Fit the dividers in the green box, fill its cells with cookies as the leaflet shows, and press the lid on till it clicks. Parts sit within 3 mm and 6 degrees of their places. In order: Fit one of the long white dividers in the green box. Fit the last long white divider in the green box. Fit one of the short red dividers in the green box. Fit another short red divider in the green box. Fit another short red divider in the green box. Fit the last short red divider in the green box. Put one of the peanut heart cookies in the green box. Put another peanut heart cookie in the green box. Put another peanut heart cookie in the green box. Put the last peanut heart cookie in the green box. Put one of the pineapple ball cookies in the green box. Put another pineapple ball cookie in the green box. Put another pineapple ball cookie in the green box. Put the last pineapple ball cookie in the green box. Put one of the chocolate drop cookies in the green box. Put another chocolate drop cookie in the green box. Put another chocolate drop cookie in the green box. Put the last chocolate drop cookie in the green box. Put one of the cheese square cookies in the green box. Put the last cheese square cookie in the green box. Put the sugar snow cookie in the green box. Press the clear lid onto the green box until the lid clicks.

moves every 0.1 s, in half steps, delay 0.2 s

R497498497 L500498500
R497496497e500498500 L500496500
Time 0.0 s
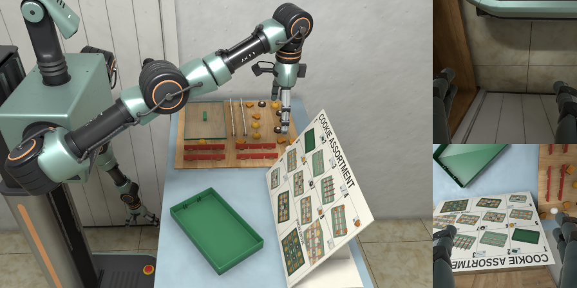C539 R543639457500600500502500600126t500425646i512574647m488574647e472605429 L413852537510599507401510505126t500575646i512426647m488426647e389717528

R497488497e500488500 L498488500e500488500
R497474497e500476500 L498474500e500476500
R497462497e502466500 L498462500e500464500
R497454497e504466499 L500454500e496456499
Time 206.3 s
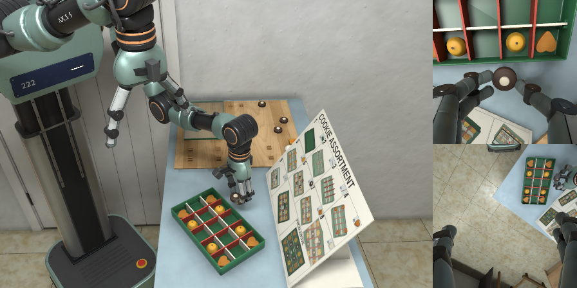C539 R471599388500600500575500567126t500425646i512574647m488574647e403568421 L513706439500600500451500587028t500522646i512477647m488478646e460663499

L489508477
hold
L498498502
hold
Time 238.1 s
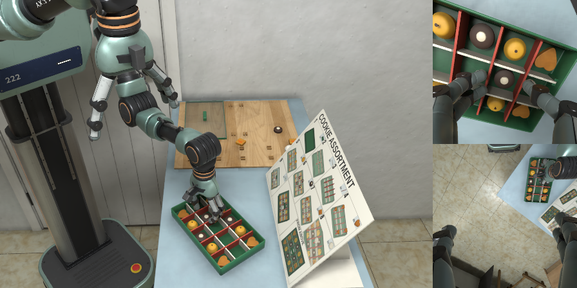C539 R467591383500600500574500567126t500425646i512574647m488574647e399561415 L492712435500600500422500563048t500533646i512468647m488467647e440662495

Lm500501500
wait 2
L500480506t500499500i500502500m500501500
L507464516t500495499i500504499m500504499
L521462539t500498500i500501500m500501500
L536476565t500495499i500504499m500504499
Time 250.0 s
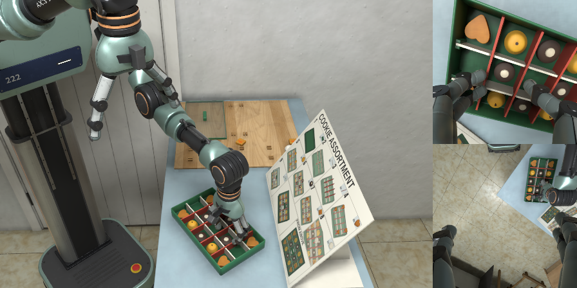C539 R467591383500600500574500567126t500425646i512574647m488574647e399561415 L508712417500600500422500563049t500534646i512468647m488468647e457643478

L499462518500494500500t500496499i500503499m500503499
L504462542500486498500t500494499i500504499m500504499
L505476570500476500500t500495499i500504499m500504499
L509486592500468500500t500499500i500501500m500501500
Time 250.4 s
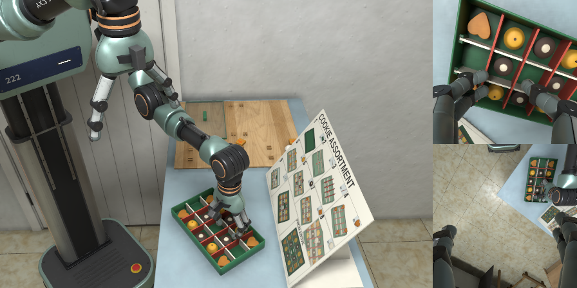C539 R467591383500600500574500567126t500425646i512574647m488574647e399561415 L509707423500600500418500557040t500529645i512471646m488472646e456647482

L510492602500464500500t500496499i500503500m500503500
L512498604500464500500t500501501i500500501m500500501
L512500604502464502500
L512498600502464502500
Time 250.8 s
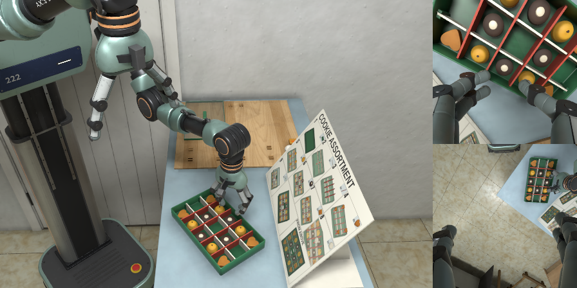C539 R467591383500600500574500567126t500425646i512574647m488574647e399561415 L512706443500600499407501535036t500527645i512473647m488474646e455657498

L510498604502462500500
L510498604500464500500
L510498604500464500500
L512498602500464500500
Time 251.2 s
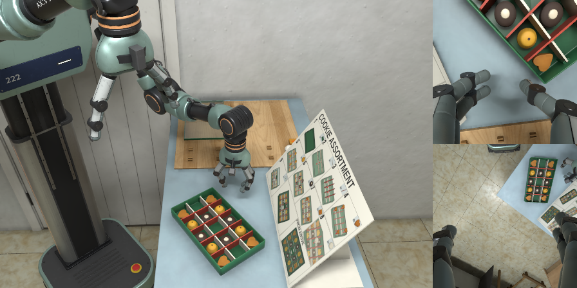C539 R467591383500600500574500567126t500425646i512574647m488574647e399561415 L514706461500600500401500513038t500528646i512473647m488473647e458661517

L512498604500462500500
L510498602500462502500
L510498604500464502500
L510498604500464500500
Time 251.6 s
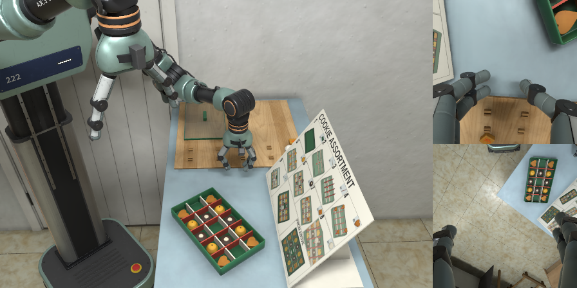C539 R467591383500600500574500567126t500425646i512574647m488574647e399561415 L517706482500600500401500487038t500528646i512473647m488473647e462658540

L510496600500464500500
L510498602500462500500
L512500602500464500500
L510504600500466500500
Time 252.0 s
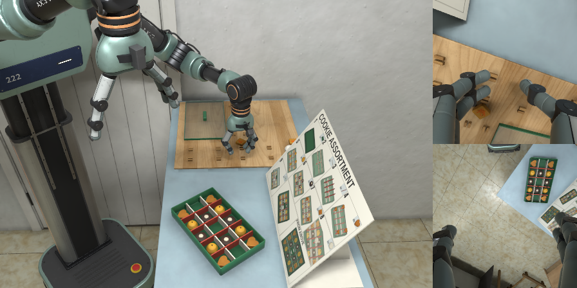C539 R467591383500600500574500567126t500425646i512574647m488574647e399561415 L520706503500600500408500461038t500528646i512473647m488473647e467645563

L509508590500468500500
L507516570500474500500
L504522546500484500500
L499514520500492500500
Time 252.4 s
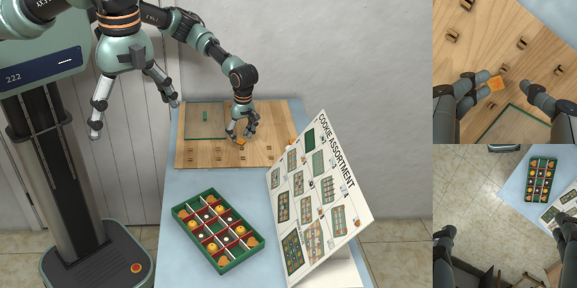C539 R467591383500600500574500567126t500425646i512574647m488574647e399561415 L523708522500600500419500442038t500528646i512473647m488473647e471626578

hold
hold
hold
hold
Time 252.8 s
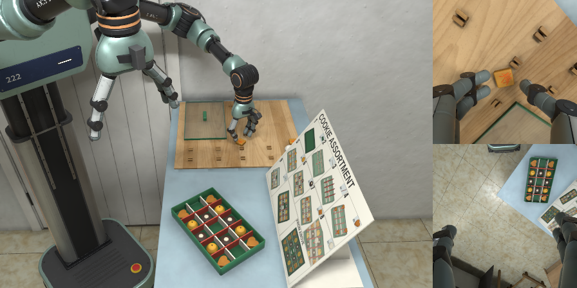C539 R467591383500600500574500567126t500425646i512574647m488574647e399561415 L523710524500600500421500439038t500528646i512473647m488473647e470626579

hold
L498506502
L498516502
L498524500
L498526500
L498520500
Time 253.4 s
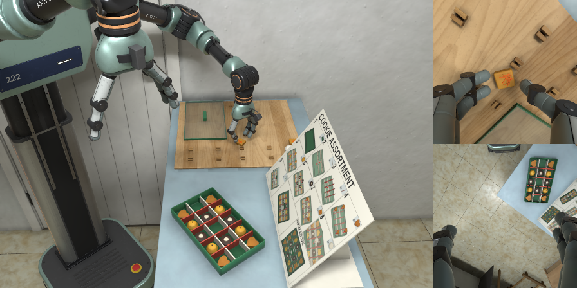C539 R467591383500600500574500567126t500425646i512574647m488574647e399561415 L523713524500600500421500439038t500528646i512473647m488473647e469630577

L496512502
L496504502
hold
hold
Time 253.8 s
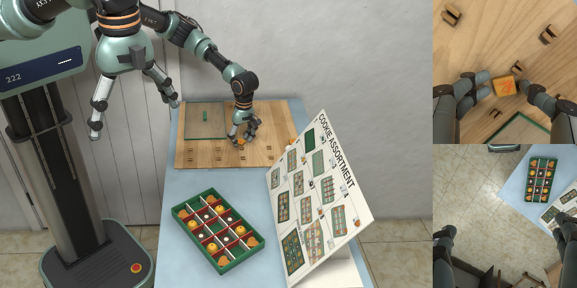C539 R467591383500600500574500567126t500425646i512574647m488574647e399561415 L523717524500600500421500439038t500528646i512473647m488473647e467634576

L498498500t500494500i500505500m500505500
Li500506500m500506500
Lt500494500i500506500m500506500
Lt500497499i500503499m500502499
Lt500494498i500505499m500504499
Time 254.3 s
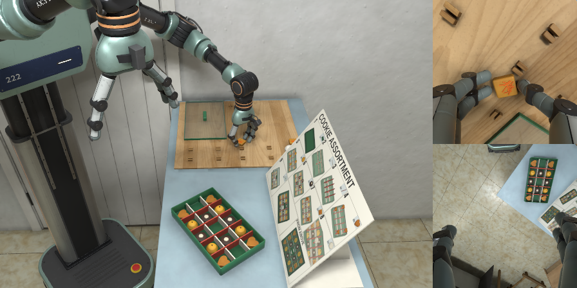C539 R467591383500600500574500567126t500425646i512574647m488574647e399561415 L523717524500600500421500439030t500523646i512476647m488477647e467634576

hold
Lt500497499i500502499
hold
hold
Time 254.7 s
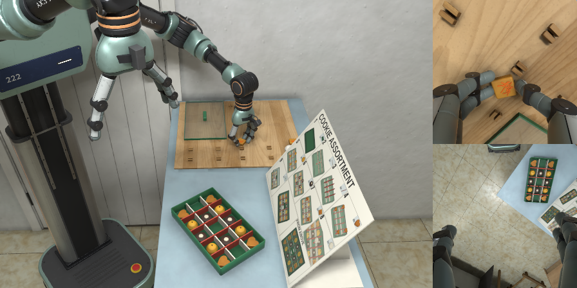C539 R467591383500600500574500567126t500425646i512574647m488574647e399561415 L523717524500600500421500439025t500521645i512480646m488478647e467634576

L496476500
L496456496
L489446482500502500500
L479452463500504500500
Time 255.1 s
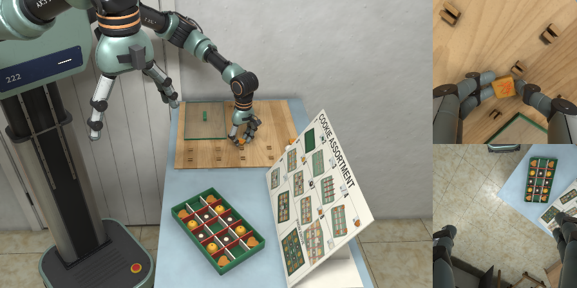C539 R467591383500600500574500567126t500425646i512574647m488574647e399561415 L523715524500600500421500439025t500521645i512480646m488478647e469630577

L466462437500508500500
L459474415500510500500
L454488404500510500500
L450494398500510500500
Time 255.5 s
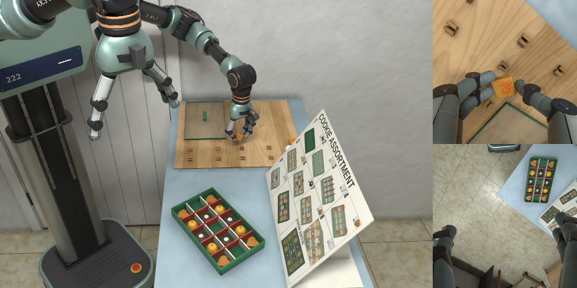C539 R467591383500600500574500567126t500425646i512574647m488574647e399561415 L518706515500600500419500442025t500521645i512480646m488478647e468634574

L450498400500512500500
L452498402500512500500
L450498400500512500500
L450496402500510500500
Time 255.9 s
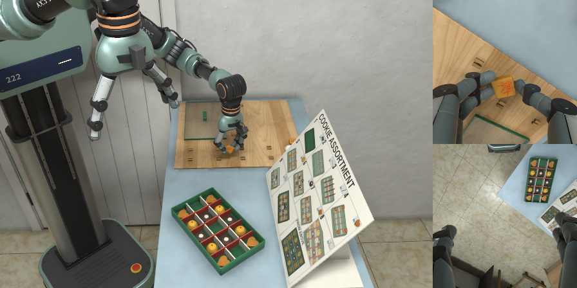C539 R467591383500600500574500567126t500425646i512574647m488574647e399561415 L509706494500600500414500449025t500521645i512480646m488479647e459655555

L452498404500510500500
L452498402500512500500
L452498402500512498500
L452498402500512498500
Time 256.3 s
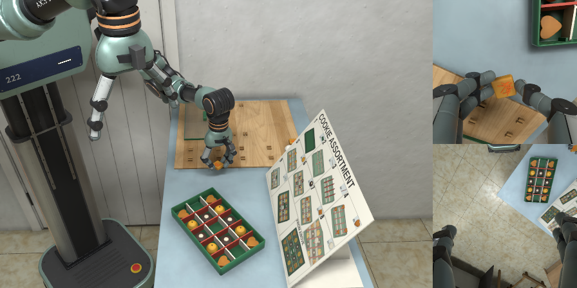C539 R467591383500600500574500567126t500425646i512574647m488574647e399561415 L498706471499600500410499456025t500521645i512480646m488479647e448666530

L452500404500510500500
L455504410500510500500
L463510427500508500500
L474514451500506498500
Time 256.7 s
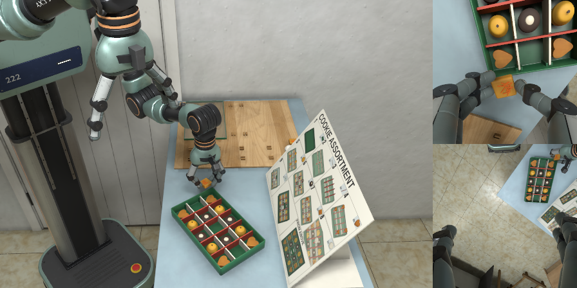C539 R467591383500600500574500567126t500425646i512574647m488574647e399561415 L489706451499600500407500463025t500521645i512480646m488479647e437668508

L487508476
hold
hold
hold
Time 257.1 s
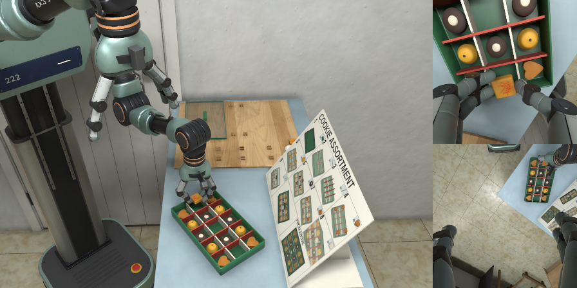C539 R467591383500600500574500567126t500425646i512574647m488574647e399561415 L486708445500600500406500466025t500521645i512480646m488479647e433667502

hold
hold
hold
L498500500
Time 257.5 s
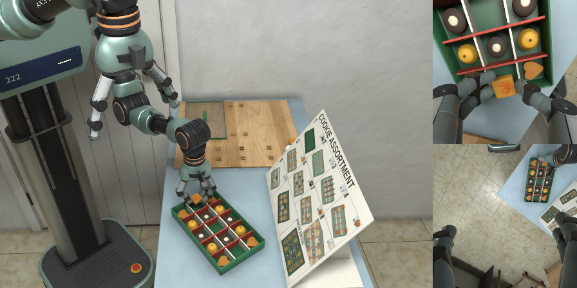C539 R467591383500600500574500567126t500425646i512574647m488574647e399561415 L486708445500600500406500466025t500521645i512480646m488479647e433667502

hold
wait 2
L498508502
L498516502
L498518502
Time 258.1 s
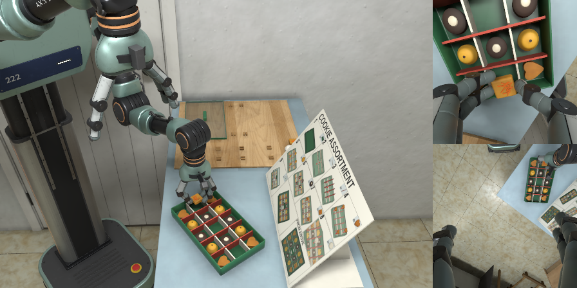C539 R467591383500600500574500567126t500425646i512574647m488574647e399561415 L486709445500600500406500466025t500521645i512480646m488479647e433667503

L500512500t500498500
Lt500499500m500501500
Lt500501500i500499500m500499500
Lt500502500i500497500m500498500
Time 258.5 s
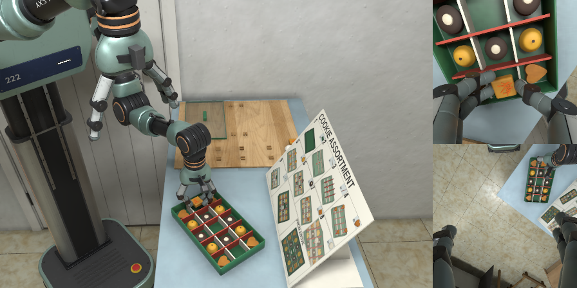C539 R467591383500600500574500567126t500425646i512574647m488574647e399561415 L486712445500600500406500466025t500521645i512480646m488479647e433667503

Lt500504500i500496500m500496500
Lt500505500i500495500m500495500
Lt500508500i500493501m500493500
hold
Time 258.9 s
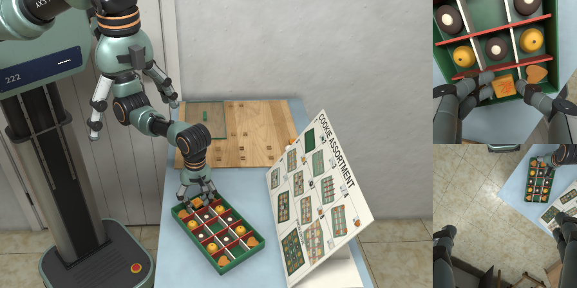C539 R467591383500600500574500567126t500425646i512574647m488574647e399561415 L486712445500600500406500466031t500524646i512477646m488476647e433667503

Li500495501
hold
hold
hold
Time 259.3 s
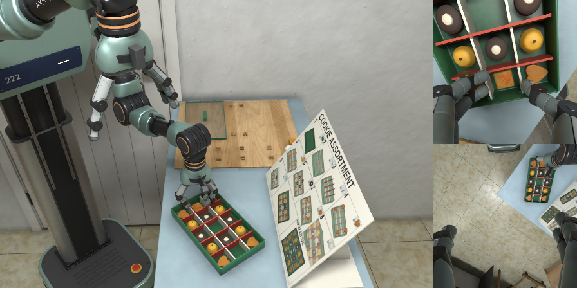C539 R467591383500600500574500567126t500425646i512574647m488574647e399561415 L486712445500600500406500466044t500531646i512470647m488470647e433667503

L500480508t500498499i500502499m500502499
L507462520t500495499i500505499m500504499
L524462545500498500500t500499500i500502500m500501500
L539476571t500496500i500503500m500503500
L551488592500496500500t500499500i500501500m500501500
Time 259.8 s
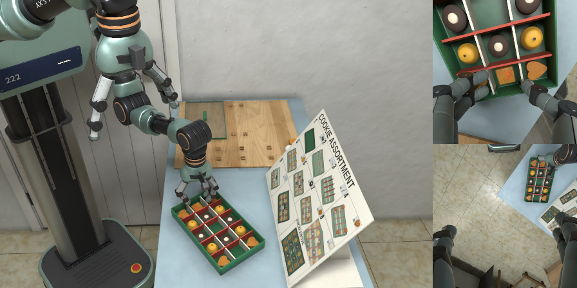C539 R467591383500600500574500567126t500425646i512574647m488574647e399561415 L487708447500600500406500466039t500529645i512472646m488472646e435667506

L556494602500496500500t500496499i500503499m500503499
L558498604500496502500t500501500i500499500m500500501
L558498604500496502500m500500501
L556498602500496500500t500502501i500499501
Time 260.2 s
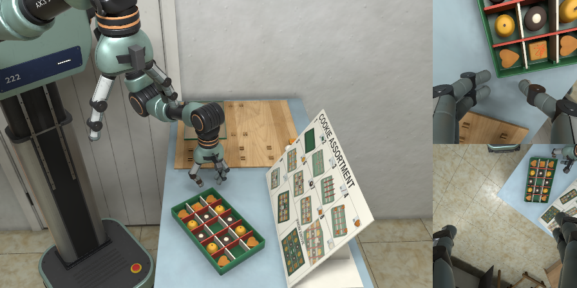C539 R467591383500600500574500567126t500425646i512574647m488574647e399561415 L500706468500600500407500463035t500526645i512474646m488474646e449666527

L554498602500496500500
L554498602500496500500
L556498602500496500500
L556496602500496500500
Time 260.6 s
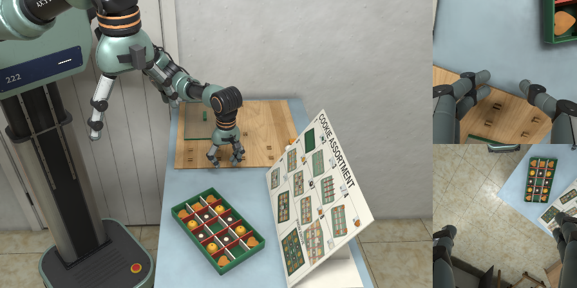C539 R467591383500600500574500567126t500425646i512574647m488574647e399561415 L512706489500600500408500461038t500528646i512473647m488473647e461656550

L558496604500496500500
L556498602500496498500
L554498600500496498500
L554496602500496500500
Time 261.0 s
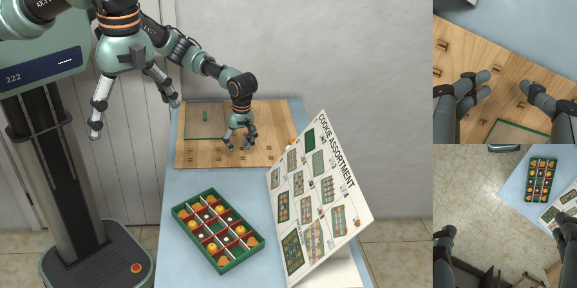C539 R467591383500600500574500567126t500425646i512574647m488574647e399561415 L524706510500600500409500458038t500528646i512473647m488473647e469640567

L554496600500496500500
L556496602500496500500
L556498602500496498500
L554498602500496498500
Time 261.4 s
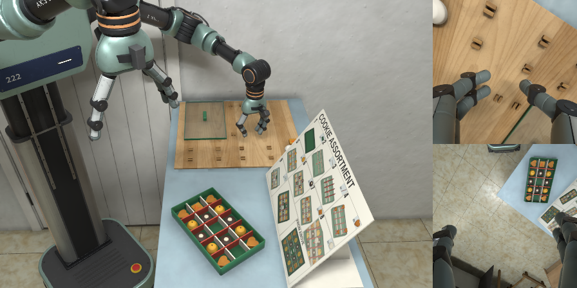C539 R467591383500600500574500567126t500425646i512574647m488574647e399561415 L535706528500600500410500456038t500528646i512473647m488473647e474625575

L554496602500496500500
L556496604500496500500
L552498596
L541498579502498498500
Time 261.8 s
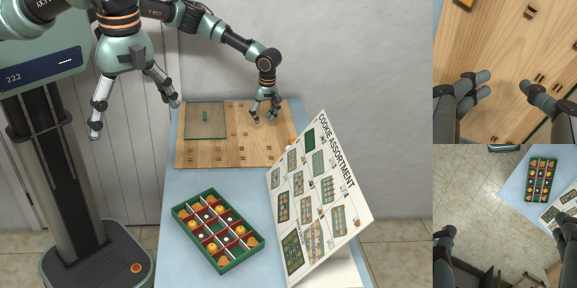C539 R467591383500600500574500567126t500425646i512574647m488574647e399561415 L547706549499600499412499453038t500528646i512473647m488473647e476622575

L528498557502498498500
L511498530
L500496510
hold
